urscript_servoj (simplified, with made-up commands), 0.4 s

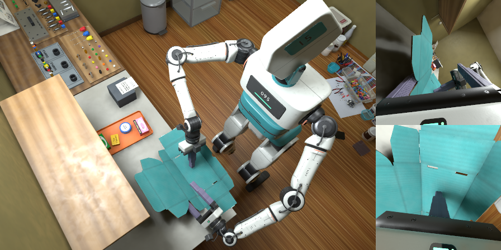R joints 95 29 -117 104 -102 43 -9, 477 -30 818, 22 34 -91, -98 4 -22, 0. L joints 56 28 -74 39 -8 75 -48, 590 79 904, 12 -99 5, -40 0 92, 125. Torso joints 343. Base. Camera 807 281 2120, -31 -34 -89, -80 60 4
right: servoj([1.6497, 0.5039, -2.0388, 1.8119, -1.7784, 0.7426, -0.1647])
right: rq_move(255)
left: servoj([0.9839, 0.4872, -1.2982, 0.6855, -0.1469, 1.3035, -0.8385])
left: rq_move(6)
set_torso([0.343])
set_base([0.000, 0.000, 0.0000])

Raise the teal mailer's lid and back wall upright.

right: servoj([1.6223, 0.4898, -2.0502, 1.7853, -1.7862, 0.7278, -0.1692])
left: servoj([0.9928, 0.4510, -1.2875, 0.6149, -0.2310, 1.4233, -1.0914])
left: rq_move(73)
set_torso([0.341])
set_base([0.000, 0.000, 0.0001])
